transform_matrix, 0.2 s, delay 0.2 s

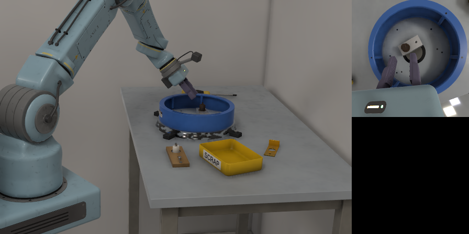R 672 124 97, 41 -51 -75, -77 -64 1, 30. Camera -506 -1114 609, 63 70 -32, 75 -66 3
matrix: 0.484 -0.772 0.412 0.672 -0.578 -0.635 -0.512 0.124 0.657 0.010 -0.754 0.097; gripper: 0.030

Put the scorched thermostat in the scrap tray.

matrix: 0.483 -0.773 0.412 0.678 -0.579 -0.635 -0.512 0.118 0.657 0.009 -0.754 0.090
